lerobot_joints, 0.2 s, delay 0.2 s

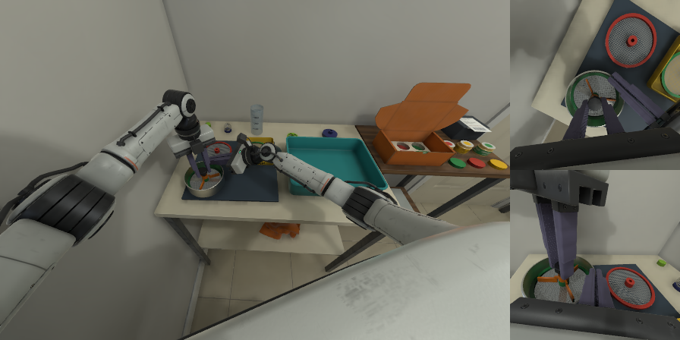R joints 39 21 -44 69 -96 34 -51, 654 -16 62, 54 74 -41, 81 -59 1, 3. L joints 72 -6 -59 38 53 -94 -126, 593 22 80, 0 0 -100, 29 -96 0, 30. Torso joints 387. Camera 143 -25 553, 62 -21 -75, -32 -95 0
{"right_j1.pos": 39.0, "right_j2.pos": 20.8, "right_j3.pos": -44.2, "right_j4.pos": 68.7, "right_j5.pos": -95.5, "right_j6.pos": 33.6, "right_j7.pos": -51.1, "right_grip.pos": 2, "left_j1.pos": 72.3, "left_j2.pos": -6.2, "left_j3.pos": -59.0, "left_j4.pos": 37.5, "left_j5.pos": 53.2, "left_j6.pos": -94.4, "left_j7.pos": -125.8, "left_grip.pos": 23, "t1.pos": 386.7}

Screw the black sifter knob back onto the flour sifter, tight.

{"right_j1.pos": 39.1, "right_j2.pos": 20.5, "right_j3.pos": -43.6, "right_j4.pos": 67.9, "right_j5.pos": -93.7, "right_j6.pos": 34.7, "right_j7.pos": -53.4, "right_grip.pos": 24, "left_j1.pos": 72.1, "left_j2.pos": -6.0, "left_j3.pos": -59.1, "left_j4.pos": 37.9, "left_j5.pos": 53.3, "left_j6.pos": -94.4, "left_j7.pos": -126.7, "left_grip.pos": 39, "t1.pos": 386.6}
